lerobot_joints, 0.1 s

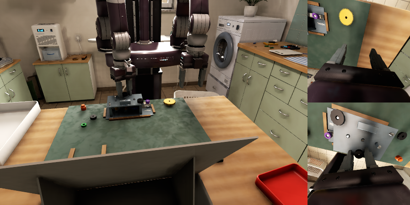R joints -13 8 39 123 0 11 168, 299 -136 84, 0 0 -100, 43 -90 0, 34. L joints -9 12 26 112 2 31 7, 380 133 147, 0 -2 -100, 1 100 -2, 70. Torso joints 783. Base. Camera 1026 -135 444, -86 15 -49, 17 99 1
{"right_j1.pos": -12.5, "right_j2.pos": 7.5, "right_j3.pos": 39.0, "right_j4.pos": 122.8, "right_j5.pos": -0.4, "right_j6.pos": 10.5, "right_j7.pos": 167.6, "right_grip.pos": 37, "left_j1.pos": -9.3, "left_j2.pos": 11.5, "left_j3.pos": 26.1, "left_j4.pos": 111.7, "left_j5.pos": 1.8, "left_j6.pos": 30.7, "left_j7.pos": 7.1, "left_grip.pos": 75, "t1.pos": 783.1, "forward.pos": 0.0, "left.pos": 0.0, "turn_left.pos": 0.0}

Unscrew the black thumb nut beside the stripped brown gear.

{"right_j1.pos": -12.3, "right_j2.pos": 7.6, "right_j3.pos": 38.9, "right_j4.pos": 122.8, "right_j5.pos": -0.3, "right_j6.pos": 10.7, "right_j7.pos": 167.3, "right_grip.pos": 21, "left_j1.pos": -9.3, "left_j2.pos": 11.6, "left_j3.pos": 26.1, "left_j4.pos": 111.6, "left_j5.pos": 1.8, "left_j6.pos": 30.7, "left_j7.pos": 7.1, "left_grip.pos": 75, "t1.pos": 783.1, "forward.pos": 0.1, "left.pos": 0.0, "turn_left.pos": 0.0}
